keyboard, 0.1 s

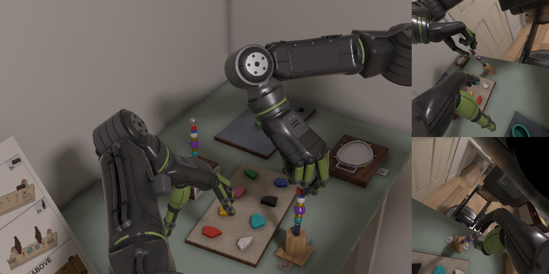R 144 617 738, 0 100 -1, 77 0 -64, 20, tips 15 29 124, 23 64 125, 7 65 125, -10 40 66, -22 39 60. L -34 653 689, 2 100 -1, -90 1 -43, 96, tips 15 12 123, 21 -106 124, 4 -106 125, -13 -107 122, -28 -104 102. Base. Camera 789, -2 57 82, 100 3 0

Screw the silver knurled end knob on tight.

R> x4 thumb 0 3 0 index 0 -3 0 middle 0 -3 0
